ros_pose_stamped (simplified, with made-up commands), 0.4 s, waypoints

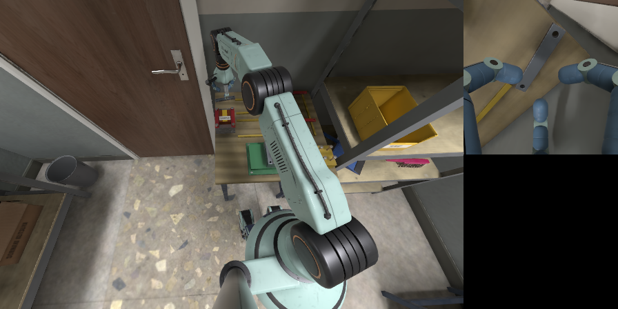R 669 156 897, 3 0 -100, 99 10 3, 42, tips 0 -29 132, 25 15 133, -25 14 132. Base. Camera 33 202 1492, 42 -6 -91, -13 -99 0
pose: {position: {x: 0.6686, y: 0.1561, z: 0.8970}, orientation: {x: 0.669, y: 0.743, z: 0.012, w: 0.010}}
gripper: {position: 0.0420}
thumb: {thumb_x: 0.0000, thumb_y: -0.0295, thumb_z: 0.1323}
index: {index_x: 0.0249, index_y: 0.0146, index_z: 0.1327}
middle: {middle_x: -0.0250, middle_y: 0.0142, middle_z: 0.1321}
base: {forward: 0.0000, left: 0.0000, turn_left: 0.000}

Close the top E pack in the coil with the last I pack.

pose: {position: {x: 0.6685, y: 0.1546, z: 0.8484}, orientation: {x: 0.670, y: 0.743, z: 0.011, w: 0.010}}
thumb: {thumb_x: 0.0000, thumb_y: -0.0294, thumb_z: 0.1320}
index: {index_x: 0.0249, index_y: 0.0142, index_z: 0.1321}
middle: {middle_x: -0.0253, middle_y: 0.0143, middle_z: 0.1323}
base: {forward: 0.0000, left: -0.0002, turn_left: 0.000}
